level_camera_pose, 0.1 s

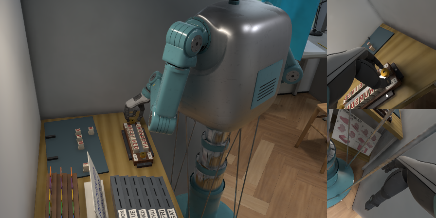R 279 874 1327, 15 99 -1, -98 15 9, 96, tips 15 -12 123, 21 106 124, 4 106 125. L -82 815 1202, 0 100 0, 96 0 27, 20, tips 15 -23 124, 15 -73 125, 6 -44 72. Base. Camera 869, 4 53 85, 100 -7 0
R570719582515599499402515509096t500500500i500500500m500500500 L479704550500600500596500527020t500500500i500500500m500500500 B500500500

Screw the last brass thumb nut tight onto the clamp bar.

L480704554500600500596500527020i500501500m500500502
